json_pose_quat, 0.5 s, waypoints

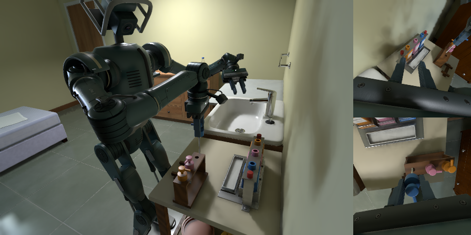R 422 -100 220, 0 0 -100, 8 -100 0, 32. L 502 195 285, 42 -73 -53, -87 -49 -1, 30. Base. Camera 642 -641 546, -45 79 -42, 88 46 -8
{"right": {"position": [0.422, -0.100, 0.220], "rotation": [0.001, 0.999, 0.039, 0.001], "gripper": 0.032}, "left": {"position": [0.502, 0.195, 0.285], "rotation": [0.239, 0.756, -0.442, 0.419], "gripper": 0.030}, "base": [0.000, 0.000, 0.000]}

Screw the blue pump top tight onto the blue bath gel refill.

{"right": {"position": [0.542, -0.105, 0.266], "rotation": [0.001, 0.945, 0.327, 0.003], "gripper": 0.024}, "left": {"rotation": [0.239, 0.757, -0.442, 0.418]}}
